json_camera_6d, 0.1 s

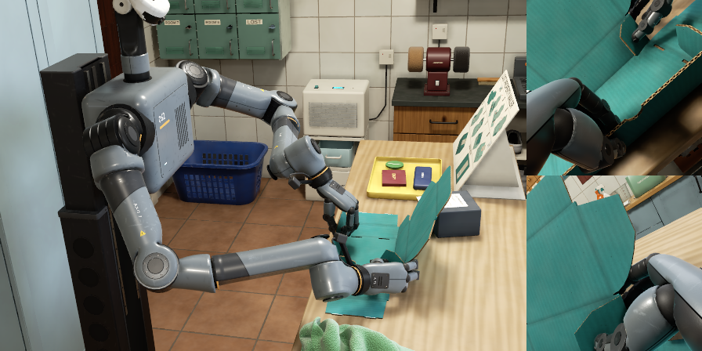R 303 202 1531, 35 -6 93, 93 10 -35, 36, tips 17 19 123, 26 77 125, 6 66 125, -13 40 67. L 189 145 1686, -2 91 42, -94 -16 31, 0, tips 16 -41 122, 24 -56 124, 6 -54 124, -13 -51 120. Base. Camera 1688, -5 -92 -39
{"right": {"position": [0.303, 0.202, 1.531], "rotation": [0.073, -0.993, -0.090, 0.932, 0.100, -0.348], "gripper": 0.036, "thumb": [0.017, 0.019, 0.123], "index": [0.026, 0.077, 0.125], "middle": [0.006, 0.066, 0.125], "ring": [-0.013, 0.040, 0.067]}, "left": {"position": [0.189, 0.145, 1.686], "rotation": [-0.349, 0.385, -0.854, -0.937, -0.161, 0.311], "gripper": 0.000, "thumb": [0.016, -0.041, 0.122], "index": [0.024, -0.056, 0.124], "middle": [0.006, -0.054, 0.124], "ring": [-0.013, -0.051, 0.120]}, "base": [0.000, 0.000, 0.000]}

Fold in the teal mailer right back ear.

{"right": {"position": [0.302, 0.205, 1.535], "rotation": [0.070, -0.994, -0.089, 0.935, 0.097, -0.341], "gripper": 0.035, "thumb": [0.017, 0.018, 0.123], "index": [0.026, 0.078, 0.125], "middle": [0.006, 0.061, 0.125], "ring": [-0.013, 0.040, 0.067]}, "left": {"position": [0.189, 0.155, 1.692], "rotation": [-0.347, 0.386, -0.855, -0.937, -0.176, 0.302], "gripper": 0.000, "thumb": [0.021, -0.072, 0.106], "index": [0.023, -0.039, 0.116], "middle": [0.006, -0.045, 0.119], "ring": [-0.013, -0.047, 0.118]}, "base": [0.000, 0.000, 0.000]}
